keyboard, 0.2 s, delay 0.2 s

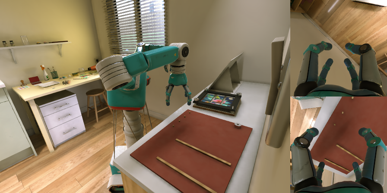R 130 286 631, 0 100 1, 62 1 -79, 112, tips 0 -63 123, 63 0 123, 0 63 123, -63 0 124. L 221 361 1520, 0 100 0, -62 1 -79, 45, tips 0 29 123, 29 0 123, 0 -29 124, -28 0 123. Base. Camera 472, -3 38 92, 100 8 0

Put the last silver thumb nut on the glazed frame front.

R> d51 f17 s1 e3 x30 thumb 0 1 0 index -8 0 0 middle 0 -8 0 ring 8 0 1 L> a30 r29 s24 z72 thumb 0 13 -1 index 13 0 -1 middle 0 -13 -1 ring -13 0 -1
